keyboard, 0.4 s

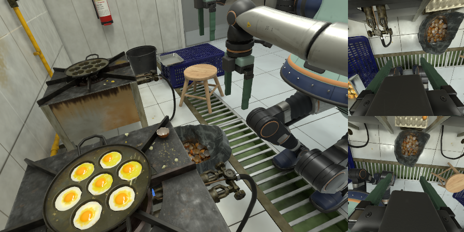R 102 220 814, 0 100 1, -32 -1 95, 80. L 147 334 514, 0 100 0, -32 0 95, 80. Camera 987, -8 59 80, 99 13 0

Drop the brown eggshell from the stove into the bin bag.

R> f1 L> f10
